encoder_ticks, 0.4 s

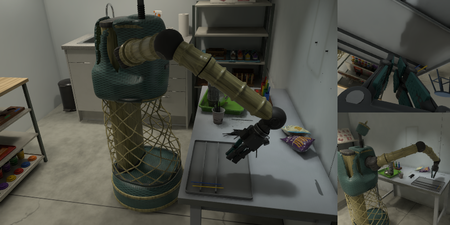R joints 116 39 24 73 -52 -91 -12, 727 -542 96, -58 -13 -81, 33 -94 -8, 11. Torso joints 592. Base. Camera 874 -1502 778, -37 82 -45, 92 39 -4
3369,2496,2320,2878,1455,1013,1911,11,592,0,0,2048

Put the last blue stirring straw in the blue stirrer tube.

3281,2468,2278,2722,1448,899,1845,11,591,0,0,2048
